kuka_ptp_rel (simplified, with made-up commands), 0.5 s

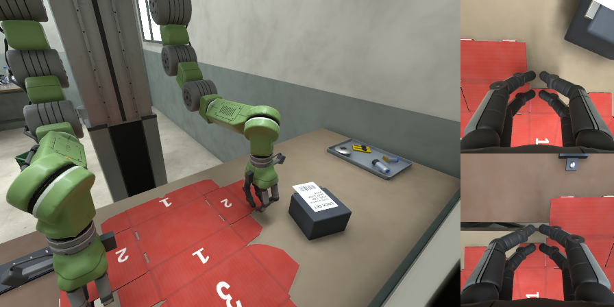R joints 2 10 32 56 135 120 -42, 561 -232 48, 1 -8 -100, -100 1 -1, 5, tips 18 -10 147, 18 10 147, -18 10 146, -18 -10 147. L joints -2 10 34 51 136 118 -39, 567 200 47, 1 8 -100, 100 -2 1, 5, tips 18 10 147, 18 -10 147, -18 -10 147, -18 10 147. Torso joints 825. Base. Camera 886 -161 488, -69 53 -50, 61 80 1

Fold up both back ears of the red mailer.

R: PTP_REL {A1 -0.24, A2 3.18, A3 -2.48, A4 -2.70, A5 1.19, A6 -2.41, A7 1.92}
R: GRIP(4.6)
L: PTP_REL {A1 0.35, A2 3.43, A3 -2.61, A4 -2.81, A5 1.09, A6 -2.40, A7 1.06}
L: GRIP(5.3)
